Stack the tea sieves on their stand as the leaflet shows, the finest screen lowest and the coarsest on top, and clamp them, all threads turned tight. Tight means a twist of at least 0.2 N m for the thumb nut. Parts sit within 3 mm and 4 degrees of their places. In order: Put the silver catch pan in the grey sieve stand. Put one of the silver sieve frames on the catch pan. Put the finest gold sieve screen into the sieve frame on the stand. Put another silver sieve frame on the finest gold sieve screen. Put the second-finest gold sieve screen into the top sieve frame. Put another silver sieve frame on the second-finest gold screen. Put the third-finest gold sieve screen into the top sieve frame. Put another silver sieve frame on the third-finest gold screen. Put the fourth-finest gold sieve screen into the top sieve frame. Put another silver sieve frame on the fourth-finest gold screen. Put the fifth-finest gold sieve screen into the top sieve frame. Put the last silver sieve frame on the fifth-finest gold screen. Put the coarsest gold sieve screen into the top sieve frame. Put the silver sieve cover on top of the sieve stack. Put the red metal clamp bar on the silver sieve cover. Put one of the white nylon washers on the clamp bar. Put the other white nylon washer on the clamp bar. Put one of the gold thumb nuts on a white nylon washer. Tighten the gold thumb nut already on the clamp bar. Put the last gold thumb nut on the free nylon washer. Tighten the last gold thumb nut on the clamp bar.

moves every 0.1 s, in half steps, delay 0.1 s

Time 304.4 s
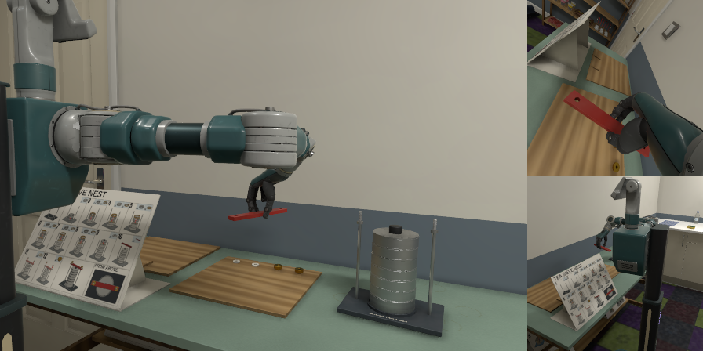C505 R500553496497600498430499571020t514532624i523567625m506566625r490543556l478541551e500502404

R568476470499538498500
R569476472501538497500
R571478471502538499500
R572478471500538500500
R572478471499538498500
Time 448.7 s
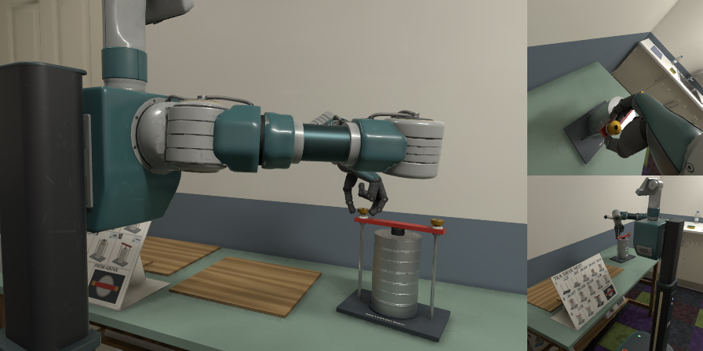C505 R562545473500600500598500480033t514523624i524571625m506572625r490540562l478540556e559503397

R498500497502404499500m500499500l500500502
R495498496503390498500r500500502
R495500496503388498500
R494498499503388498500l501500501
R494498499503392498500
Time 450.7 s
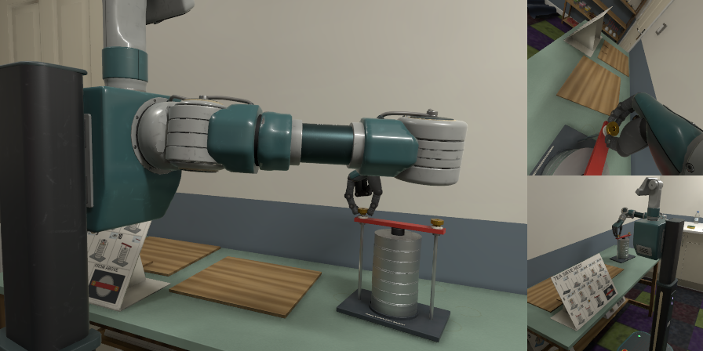C505 R561545472500600500427500568020t514526624i523561626m506561625r490540564l479540558e559505380

R496498501501602502500t503513497m499493497r500500497l500500498
R496498501501596502500r500500497l500500498
R496498501501592502500t504512497r500501497l500500498
R496498501501592502500r500501497l500501498
R496500501501592502500e506492511
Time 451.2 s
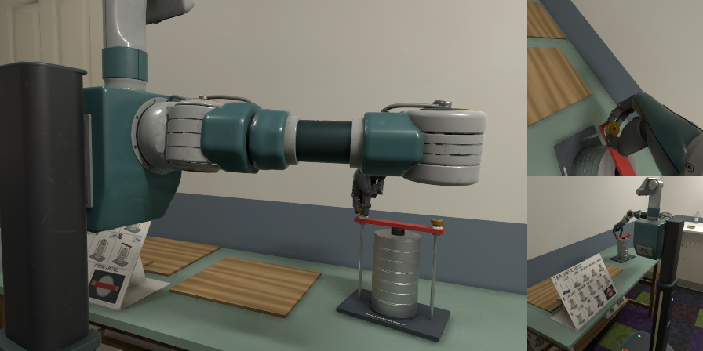C505 R562545472500600499518501598019t513527624i524560625m506561625r490541559l479540554e556503366

R496500501500598500500t505512497r500501498l500501498
R496500501498606501500
R496500501498610501500
R496502501498614501500i498491497r500501499l500501499e514498596
R497502502497616500500
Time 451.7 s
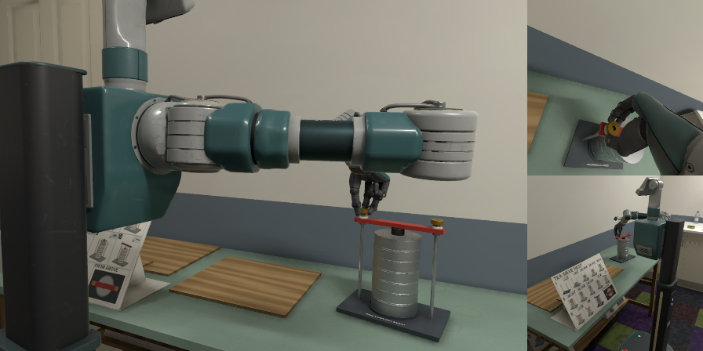C505 R562545472499600500585501553019t515527624i524561626m506561625r490542557l478541552e558502377

R496502501497612500500t503510497i499492497m500495498e503494608
R494502502499578498500t501504499i500497499m500498499
R494500502499538498500t501500500i500501500m500501500r500499501l500499501
Rt501499500i500502500m500501500
Rt501498500i500502500m500501500
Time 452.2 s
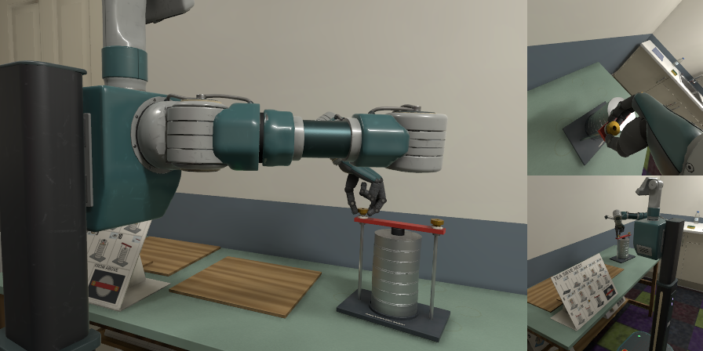C505 R563545472500600500598500478021t514526624i524562626m506563625r490542556l478541551e559502397

Rt500498500i500502500m500501500
Rt500496500i500504500m500504500
Ri500507500m500508500r500499504l500500502
Rt500499500m501508500l500500503
Rm501504500r499501505l501500504
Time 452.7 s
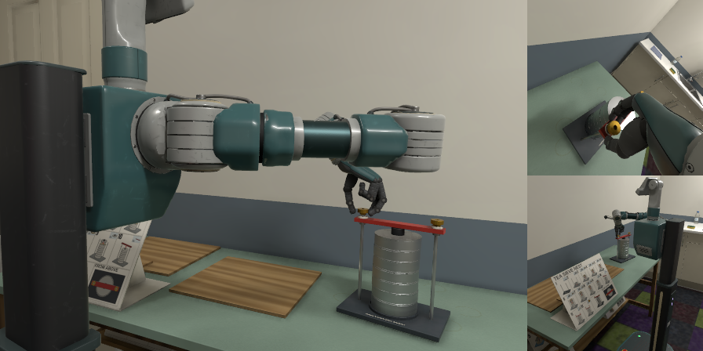C505 R562545472500600500598500478030t515522624i524567626m506568625r490541558l478541552e559502398

R497500500500472500500r500500505l502497504
R498500501502426499500m500499500r500499504l501498503
R497500500502396499500r500499503l500499503
R496498498502388499500
R494498499503388498500
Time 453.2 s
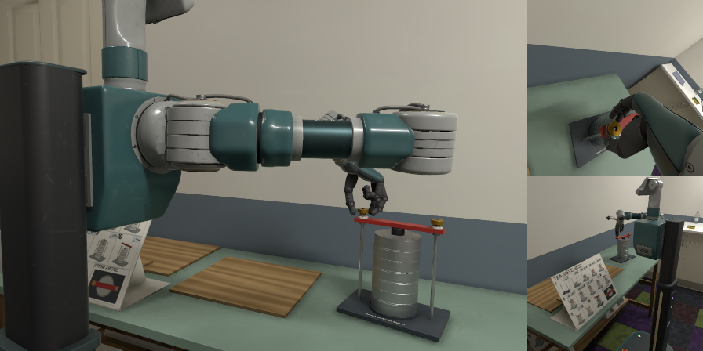C505 R562545473499600499597501522034t515522624i524571626m506571625r490540565l479539558e559502386

R494498499503388498500
R496498498503394498500
R496498498503402498500
R496498498504408499500t500502501i499496500m500498501
R499498498503410500500t500504501i499494500m500495501
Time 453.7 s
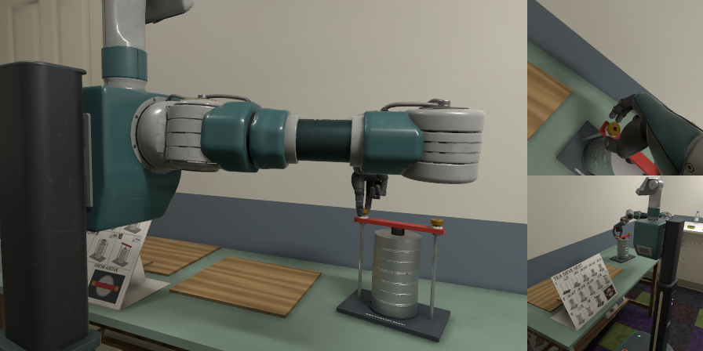C505 R561545472501600499528501596033t515523624i524571626m506571625r490540566l478539559e556503366

R499500498502412499500t500504500i500494500m500495500
R497500500502410499500t500506500i500494500m500494500
R497502500502404499500t500501500i500494500m500494500
R499500498502398499500i500494500m500494500
R497502500502392499500i500494499m500494499e515482584
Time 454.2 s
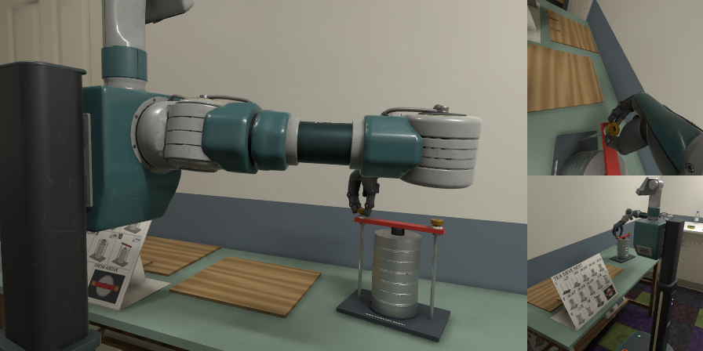C505 R561545472501600500456501590021t516526625i524562626m506563626r490540566l478539559e557505373

R497502500500400500500t499506499i500497499m500498499
R499498498499438498500t500514497i499497498m500497498r500500498l501500499
R498500497500490500500t501519495i498493497m500496497r500500497l501500497
R496500498500550500500t501518495i498492497m500495498r500500497
R497498500498592501500t501514497i499492498m499496499r500500497l501500497
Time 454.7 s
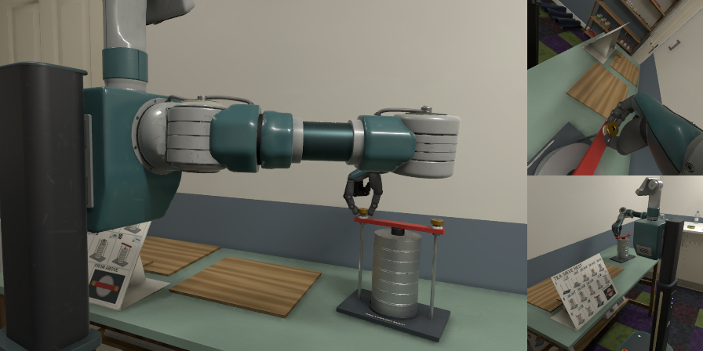C505 R561545472500600501411500546019t515527625i524561626m507560625r490540564l479539558e559503387

R496498501498606501500t503513497r500500497
R496498501498604501500t504514496m499494497r500500497l501501498
R496498501501598502500t504516496i498491497r500500497l500500498e489488441
R496498501501592502500t505516496l500500498
R496498501501588502500r500501497l500500498
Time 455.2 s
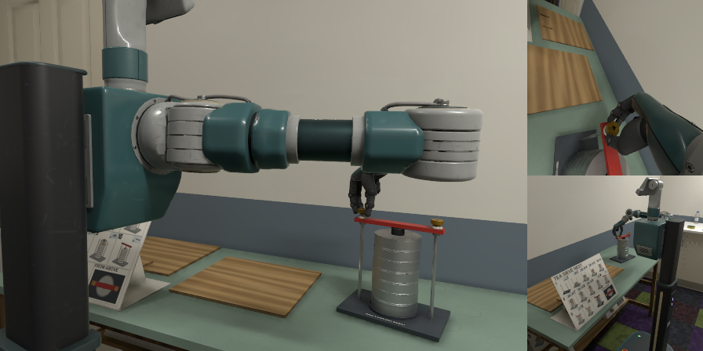C505 R562545472500600499486501599018t514527625i524561626m506561625r490540559l479539554e556501367

R494498502500588500500l500501498
R494498502500588500500
R495500504498594501500
R497500502498600501500t506516496i498490497r499501499l500501499
R497500502498606501500
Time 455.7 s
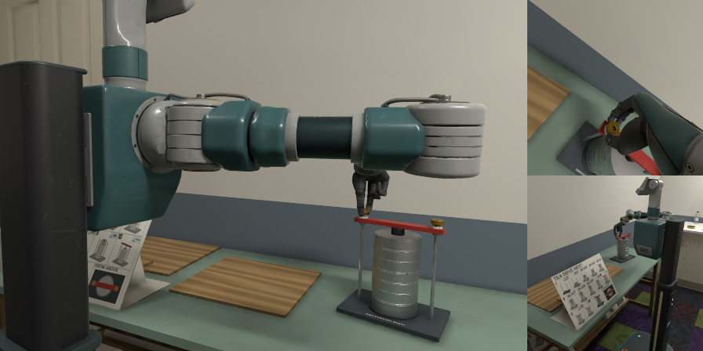C505 R562545472499600499563501578018t514528625i524561626m506561625r490541557l479540552e557501372

R497502502500612500500
R497502502498614501500r500502499l500501500
R497502502497614500500t505515496m500495499r500501500
R497502502497588500500t502507498i499495498m500497499
R495502504499546498500t500499500i500501500m500500499r500499500l500499500
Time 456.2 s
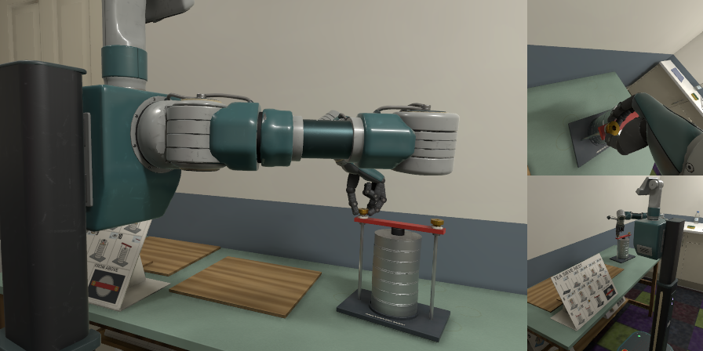C505 R563545472499600500600501499018t515528625i524561626m506561625r490542556l478542551e559502392

Rm500501500r500499500
Rt501498500i500502500m500501500
Rt501498500i500502500m500501500
Rt501497500i500503500m500502500e500466503
R497500500500502500500t501495500i500509500m500507500r500498502l501498502
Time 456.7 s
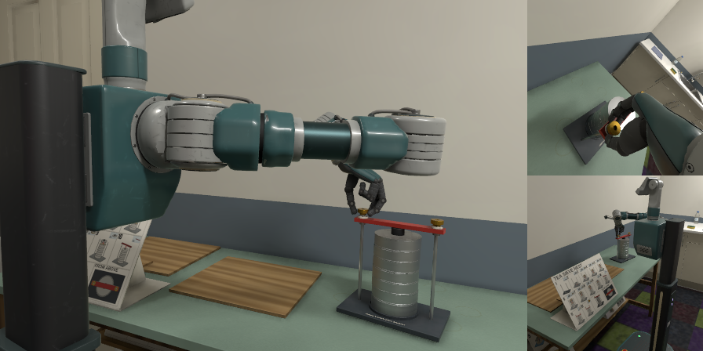C505 R562545472500600500598500479025t514525625i524564626m505565625r490541556l478541551e559503398

Rt500498500i500507500m501508500r500499506l501499505
Rr500499505l501499504
Rt500501500i500501499m501501500
R497500500499474498500i500500499m500499500r500500502l500500502
R497500500499430498500r500500502
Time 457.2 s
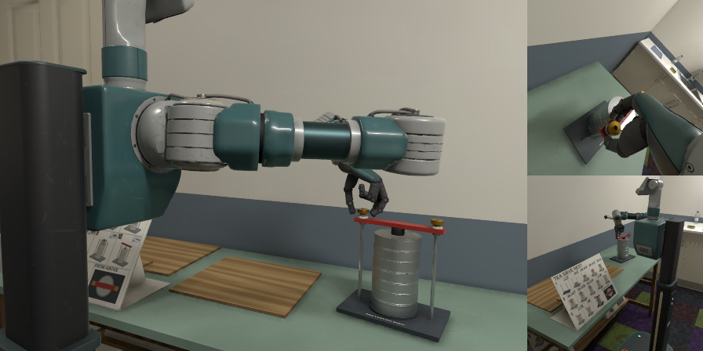C505 R562545473500600500598500480034t515522625i524571625m506572625r490540562l478539555e559503396

R496498498502400499500r500500502
R496498498503388498500r500500502l501500502
R494498499503386498500r500500502e490492396
R494498499502388499500l500500502
R494496499503394498500r500501501
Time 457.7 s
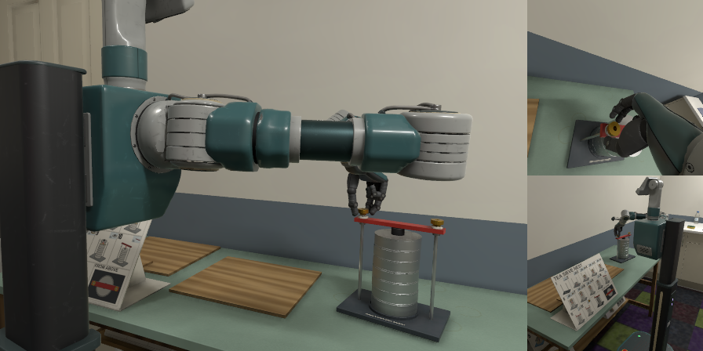C505 R562545472500600499575501566034t515523625i524571625m506571625r490540565l479539558e557502372

R497498500504402499500l500500501
R499498498504408499500t500503500i500499500m500498500
R499500498502410499500t500506500i500496500m500495500
R499500498502410499500m500495500
R497500500503406500500t500505500i500496500m500495500
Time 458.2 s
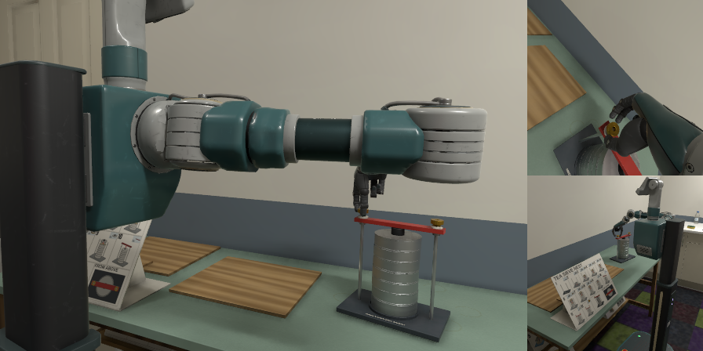C505 R561545472501600499498501600027t515526625i524569625m506568625r490541566l478539560e556503368

R497500500502402499500t500500499i500496500m500495500
R497502500502398499500i500496500m500495500e514502569
R497502500500392500500t499499500i500496500m500495500
R496500498500400500500t499500500i500496500m500500499
R496502498500438500500i500495500m500501499
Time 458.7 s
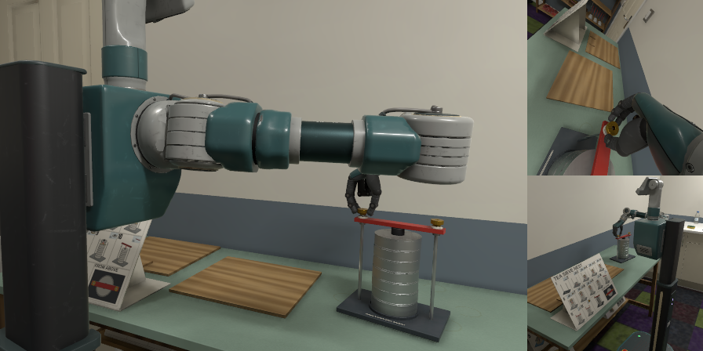C505 R561545472500600500419500559022t515525624i524563625m506561626r490541566l478539560e559505386

R498500497500490500500i500495500
R496500498499550498500t500503500i499500500
R497500500497592500500t500507499i499498499m500498500r500500499l500500499
R498498501498608501500t501511498i499496499m500496499r500500497l501500497
R500498503501608502500t501511497i499494498m500494498
